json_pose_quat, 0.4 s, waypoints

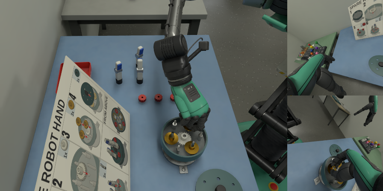R 497 -179 107, 3 -1 -100, 9 100 0, 7, tips 15 35 124, 24 58 125, 7 58 125, -10 42 56, -22 42 51. L 543 178 241, 0 0 -100, -100 0 0, 96, tips 15 12 123, 21 -106 124, 4 -106 125, -12 -107 122, -28 -104 102. Base. Camera 849 8 686, -42 -46 -78, -75 66 2
{"right": {"position": [0.497, -0.179, 0.107], "rotation": [0.014, 0.043, 0.999, -0.002], "gripper": 0.007, "thumb": [0.015, 0.035, 0.124], "index": [0.024, 0.058, 0.125], "middle": [0.007, 0.058, 0.125], "ring": [-0.010, 0.042, 0.056], "little": [-0.022, 0.042, 0.051]}, "left": {"position": [0.543, 0.178, 0.241], "rotation": [0.000, 0.707, -0.707, 0.000], "gripper": 0.096, "thumb": [0.015, 0.012, 0.123], "index": [0.021, -0.106, 0.124], "middle": [0.004, -0.106, 0.125], "ring": [-0.012, -0.107, 0.122], "little": [-0.028, -0.104, 0.102]}, "base": [0.000, 0.000, 0.000]}

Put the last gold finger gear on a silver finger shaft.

{"right": {"position": [0.497, -0.179, 0.086], "gripper": 0.000, "thumb": [0.015, 0.044, 0.121], "index": [0.023, 0.054, 0.124], "middle": [0.006, 0.053, 0.123], "ring": [-0.011, 0.042, 0.056], "little": [-0.021, 0.041, 0.051]}, "left": {"position": [0.542, 0.178, 0.242]}}
